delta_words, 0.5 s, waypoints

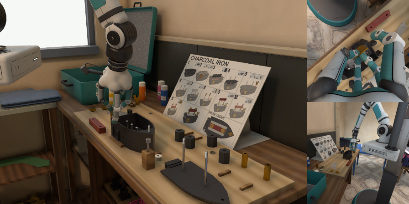R -134 284 888, -18 94 30, 86 0 52, 3, tips 0 -6 145, 58 -19 147, 6 9 144, -7 9 144, -58 -19 147. Base. Camera 428, 0 29 96, 100 1 0

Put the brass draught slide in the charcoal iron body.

R down 4 away 1 tipaway 0 close 2t500505497i500500500m496495496r504495496l500500500 B500500499
